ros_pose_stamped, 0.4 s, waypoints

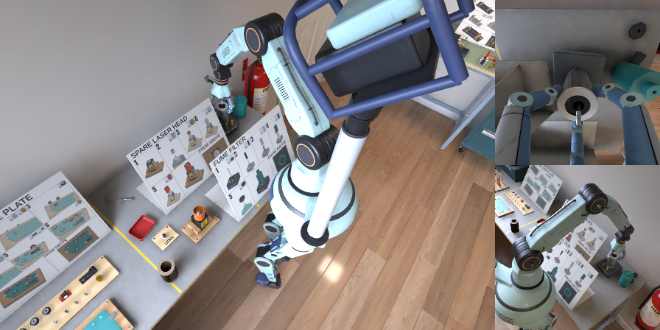R 436 -321 146, 0 0 -100, -79 -62 0, 50, tips 0 -33 146, 29 16 146, -30 17 146. Base. Camera 72 664 1121, 13 -58 -80, -95 -29 6
pose: {position: {x: 0.4360, y: -0.3209, z: 0.1464}, orientation: {x: 0.899, y: -0.437, z: -0.001, w: 0.002}}
gripper: {position: 0.0505}
thumb: {thumb_x: 0.0000, thumb_y: -0.0326, thumb_z: 0.1463}
index: {index_x: 0.0289, index_y: 0.0164, index_z: 0.1460}
middle: {middle_x: -0.0295, middle_y: 0.0168, middle_z: 0.1460}
base: {forward: 0.0000, left: 0.0000, turn_left: 0.000}

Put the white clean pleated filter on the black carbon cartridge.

pose: {position: {x: 0.4366, y: -0.3208, z: 0.1462}, orientation: {x: 0.900, y: -0.436, z: -0.001, w: 0.001}}
gripper: {position: 0.0547}
thumb: {thumb_x: 0.0000, thumb_y: -0.0358, thumb_z: 0.1464}
index: {index_x: 0.0320, index_y: 0.0182, index_z: 0.1462}
middle: {middle_x: -0.0323, middle_y: 0.0185, middle_z: 0.1462}
base: {forward: 0.0005, left: -0.0001, turn_left: 0.000}
